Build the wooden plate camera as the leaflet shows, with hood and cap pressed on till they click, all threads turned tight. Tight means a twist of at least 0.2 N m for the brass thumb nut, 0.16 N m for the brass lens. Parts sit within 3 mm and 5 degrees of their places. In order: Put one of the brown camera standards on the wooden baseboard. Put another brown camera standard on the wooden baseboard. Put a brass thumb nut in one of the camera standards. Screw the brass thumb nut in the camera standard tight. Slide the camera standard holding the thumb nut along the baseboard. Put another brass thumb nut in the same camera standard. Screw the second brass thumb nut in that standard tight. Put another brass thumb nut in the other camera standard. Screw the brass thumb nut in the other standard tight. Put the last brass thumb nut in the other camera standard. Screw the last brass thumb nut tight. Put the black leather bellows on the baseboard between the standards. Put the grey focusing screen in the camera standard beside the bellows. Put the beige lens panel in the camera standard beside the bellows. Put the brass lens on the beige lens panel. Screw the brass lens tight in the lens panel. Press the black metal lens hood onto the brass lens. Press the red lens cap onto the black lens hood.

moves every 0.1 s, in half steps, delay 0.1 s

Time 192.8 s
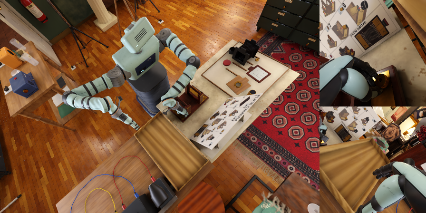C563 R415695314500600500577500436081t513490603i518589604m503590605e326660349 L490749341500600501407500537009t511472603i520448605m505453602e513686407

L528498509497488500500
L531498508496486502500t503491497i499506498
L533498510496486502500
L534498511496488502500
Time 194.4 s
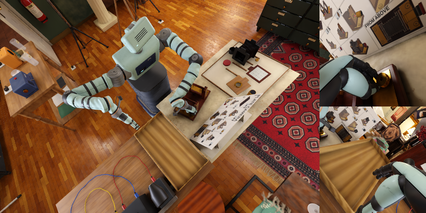C563 R415695314500600500577500436081t513490603i518589604m503590605e326660349 L505749344502600503402501519000t511465602i520450605m505456603e517685410

hold
Lt502499500i499504499m500498501
Lt502509502i500496500m500490502
Lt502517502i500490500m500484502
Lt502518502i500489500m500484502
Lt502515501i500491500m500488501
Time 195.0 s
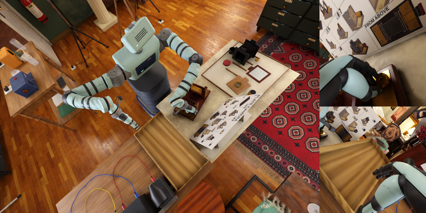C563 R415695314500600500577500436081t513490603i518589604m503590605e326660349 L505748343502600502402501519019t512476604i520444605m506444605e517686410

Lt500506500i500496500m500492500
Lt500501500
hold
L498490496496498502500
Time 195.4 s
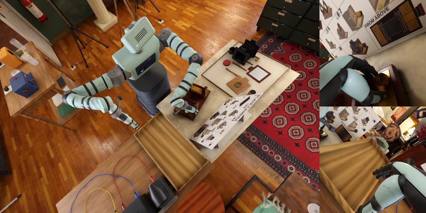C563 R415695314500600500577500436081t513490603i518589604m503590605e326660349 L505748343502600502402501519036t513484604i520438605m506434605e517686410

L497478488495496504500m499501500
L497460490m500503500
L498440499m500504500
L500420503
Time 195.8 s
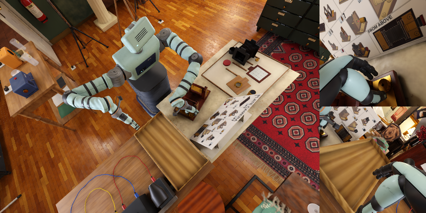C563 R415695314500600500577500436081t513490603i518589604m503590605e326660349 L505743341500600500402500518035t513484605i520438605m505436605e517683410

L500406503
L502398504
L501396506
L502398504
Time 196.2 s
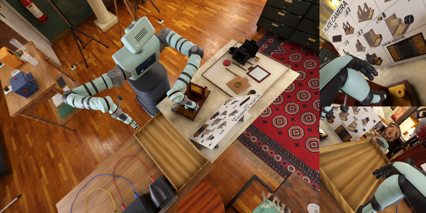C563 R415695314500600500577500436081t513490603i518589604m503590605e326660349 L505722341500600500402500518033t513484605i520438605m505438605e517671411

L500404503
L502420504
L501440506e493480502
L499464504e496494499
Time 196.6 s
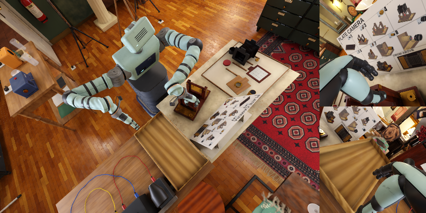C563 R415695314500600500577500436081t513490603i518589604m503590605e326660349 L505705342500600500402500518033t513484605i520438605m505438605e515659414

Le497500498
hold
hold
hold
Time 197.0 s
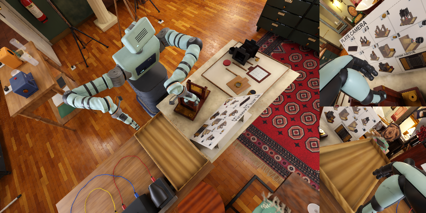C563 R415695314500600500577500436081t513490603i518589604m503590605e326660349 L505701342500600500402500518033t513484605i520438605m505438605e515657414

B502506500
B507518500
B513531501
B518541501
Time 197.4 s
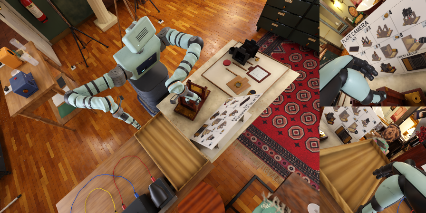C563 R417695315501600500577500436081t513490603i518589604m503590605e330660350 L507701343501600500402501518033t513484605i520438605m505438605e519657415

B521549501
B522552501
B521549501
B518542501
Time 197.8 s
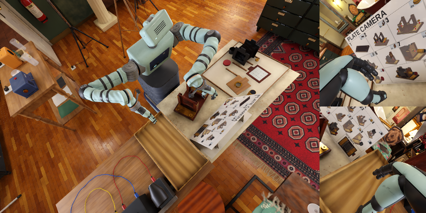C563 R444695323500600500577500437081t513490603i518589604m503590605e351660356 L534701351500600500402500517033t513484605i520438605m505438605e540657422

B514531501
B508518501
hold
hold
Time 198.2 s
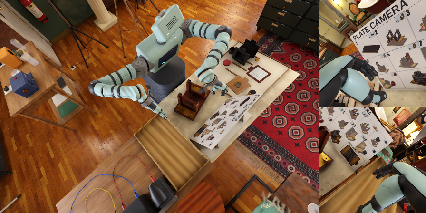C563 R457695327499600500578500437081t513490603i518589604m503590605e366660361 L546701355499600500401499517033t513484605i520438605m505438605e554657427

hold
hold
L508500503
hold
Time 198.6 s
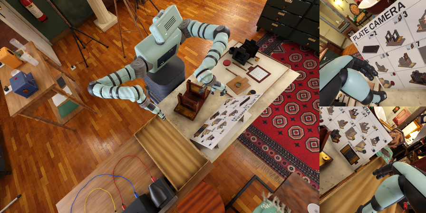C563 R455695326500600500578500437081t513490603i518589604m503590605e366660361 L545701355500600500401500517033t513484605i520438605m505438605e554657427

hold
hold
hold
hold
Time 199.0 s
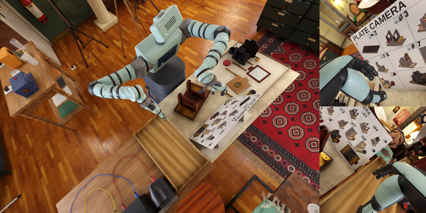C563 R455695326500600500578500437081t513490603i518589604m503590605e366660361 L545701355500600500401500517033t513484605i520438605m505438605e554657427

Li500499500
Lt500505501i499493501m499508496
Lt500515501i497484501m499521483
Lt500522499i494478499m499523469
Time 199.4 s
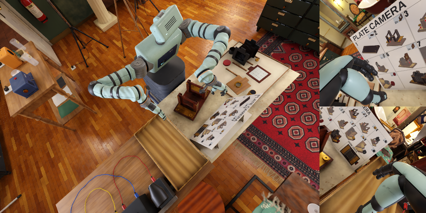C563 R455695326500600500578500437081t513490603i518589604m503590605e366660361 L545701355500600500401500517036t513486605i519433606m505443603e554657427

Lt500522498i495481497m500516466
Li497489497m500506478
Li498495499m501502490
Lm501501495
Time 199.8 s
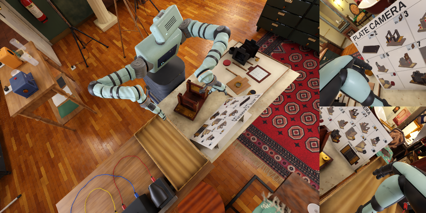C563 R455695326500600500578500437081t513490603i518589604m503590605e366660361 L545701355500600500401500517059t513509604i514412604m504463567e554657427

Lm501500496
hold
L505488504500502500500t500490501i499504501
L512468504500508500500t500485501i500509501
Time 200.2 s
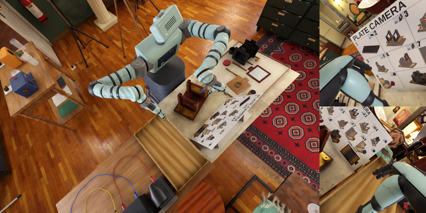C563 R455695326500600500578500437081t513490603i518589604m503590605e366660361 L545701355500600500401500517060t513511603i513412604m505464563e554657427

L526460505500516500500t500485501i500512501
L545472506500526500500t500487500i500508499
L558488509500532500500t500487500
L562494507497536500500t500494500i500505499
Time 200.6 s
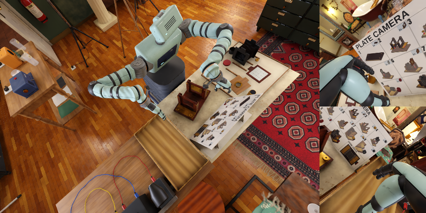C563 R455695327500600500578500437081t513490603i518589604m503590605e366660361 L553695355500600501405500532035t513493604i513427606m506463563e559658431

L562496507497536500500t500495500i500510500
L561498508500536500500i500511500
L562498507500538500500t500497500i500505500
L562496507498538499500t500497500i500503500
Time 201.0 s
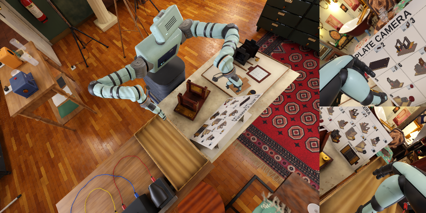C563 R455695326500600500578500437081t513490603i518589604m503590605e366660361 L566695356500600500418499557024t513486604i513436605m506463563e569666439

L562498507498536499500i500504500m500500499
L562498507500536500500t500499500i500501500m499500500
L562498507500538500500t500499500
L562496507498538499500
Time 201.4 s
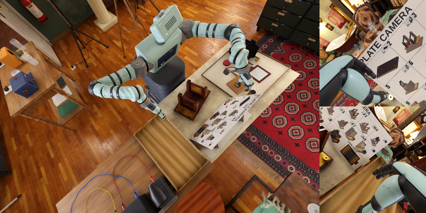C563 R455695327500600500578500437081t513490603i518589604m503590605e366660361 L580695357500600500437499578020t513484604i513439605m505464562e575673446

L561498508498536499500
L561498508500536500500
L562508507500536500500
L561526506498536499500
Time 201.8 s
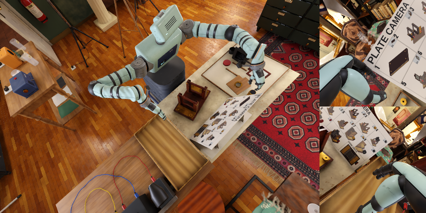C563 R455695327500600500578500437081t513490603i518589604m503590605e366660361 L594695358499600500461499592020t513484605i513438605m505464563e577677449

L551552506498532499500
L534580505498522499500
L519596504498510499500
L506602505
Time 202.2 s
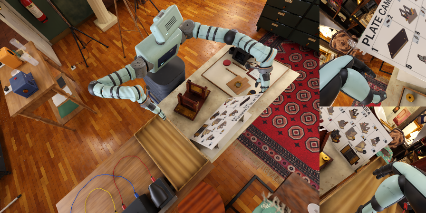C563 R455695326500600500578500437081t513490603i518589604m503590605e366660361 L603707359499600500480500598020t513484605i513438605m505464563e577684448

L498600503501502498500
L498596503
L499586502
L498568503
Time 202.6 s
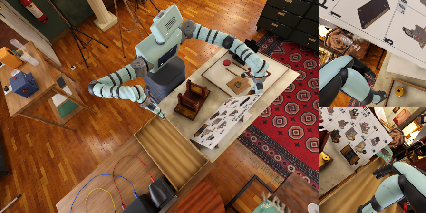C563 R455695327500600500578500437081t513490603i518589604m503590605e366660361 L605732359500600500482500598020t513484605i513438605m505464563e577696450

L498542503
L499516504
hold
hold
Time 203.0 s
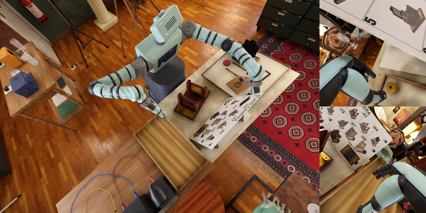C563 R455695327500600500578500437081t513490603i518589604m503590605e366660361 L604740359500600500482500598020t513484605i513438605m505464563e576702451

L497514500
L496534499499498502500
L496542499
L496540499498500499500
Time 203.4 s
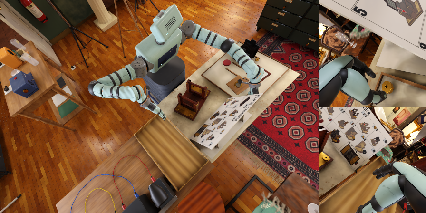C563 R455695327500600500578500437081t513490603i518589604m503590605e366660361 L604744359500600500481500598020t513484605i513438605m505464563e576704451

L496536502
L498528503
L498514503
hold
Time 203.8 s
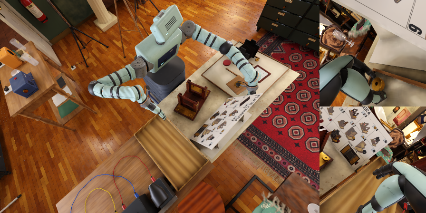C563 R455695327500600500578500437081t513490603i518589604m503590605e366660361 L604753358500600500481500598020t513484605i513438605m505464563e574708450

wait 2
Lt500495500i500505500m501500500
hold
Lt500495500i500505500
Lt500496500i500506500
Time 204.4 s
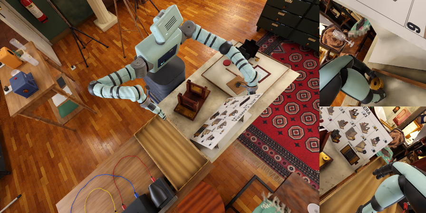C563 R455695327500600500578500437081t513490603i518589604m503590605e366660361 L603753358500600500481500598016t513480605i513441606m505464562e574708450

Lt500496500i500506500
Lt499500500i500502500
Lt500495498i500506498m500500499
Lt501489497i502510497m500500497
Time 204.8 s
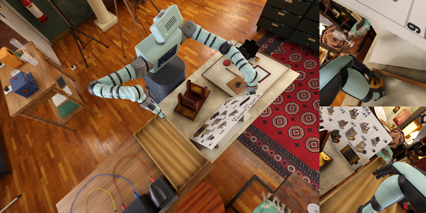C563 R455695327500600500578500437081t513490603i518589604m503590605e366660361 L603753358500600500481500598012t513478605i513444606m506463562e574708450

Lt502485496i502513496
Lm500500497
Li501513496m500500497
hold
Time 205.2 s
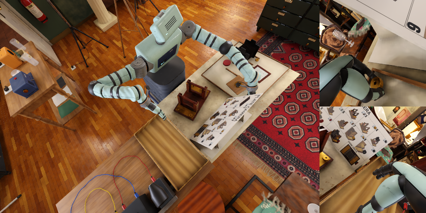C563 R455695327500600500578500437081t513490603i518589604m503590605e366660361 L603753358500600500481500598010t513477604i513445605m506463560e574708450

Li502513496m500500497
hold
hold
L500470503m500500498
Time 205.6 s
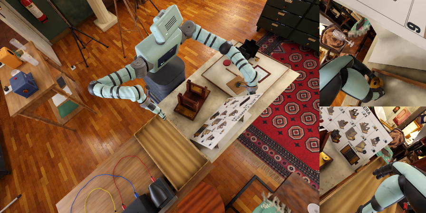C563 R455695327500600500578500437081t513490603i518589604m503590605e366660361 L603753358500600500481500598010t513477604i513445605m506463557e574708450

L500442503
L498420503
L498404503m500499498
L499398504
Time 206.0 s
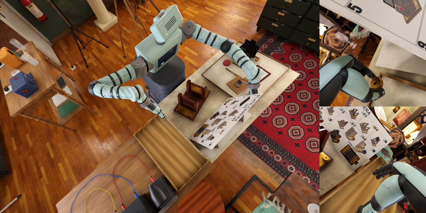C563 R455695327500600500578500437081t513490603i518589604m503590605e366660361 L604743358500600499481501598010t513477604i513445605m506463554e576704451

L500396503
L500396503e502442487
L498396503
L499396504
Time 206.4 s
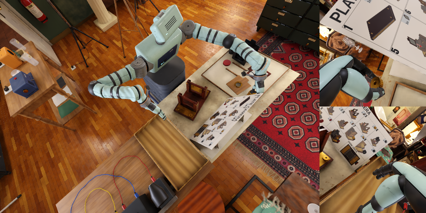C563 R455695327500600500578500437081t513490603i518589604m503590605e366660361 L604721358500600499481501598011t513477604i513445605m506462553e578693450

L498398503
L499400502
L499406502
L499424504
